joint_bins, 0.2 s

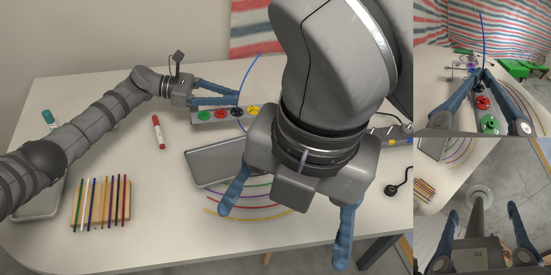R joints 109 33 -73 125 -106 127 -131, 327 -94 1165, 0 0 -100, 5 -100 0, 124. L joints 45 26 -27 53 -81 78 -106, 719 158 959, 35 -93 -8, -93 -36 6, 0. Camera 141 -109 1510, 57 35 -74, 51 -86 -2

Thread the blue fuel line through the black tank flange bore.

128 128 128 128 128 128 128 255 128 128 128 128 128 128 127 62
